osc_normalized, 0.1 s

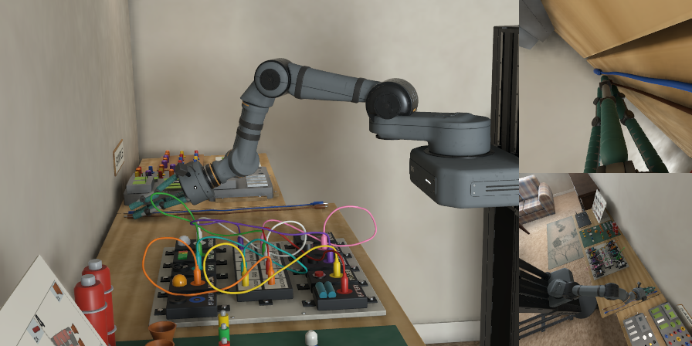R 813 -249 19, 92 -1 -39, -39 1 -92, 15. Camera 596 1640 515, -5 -98 -21, -100 6 -3

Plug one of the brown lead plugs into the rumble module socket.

[0.000, 0.000, 0.000, 0.000, 0.000, 0.000, 1.00]
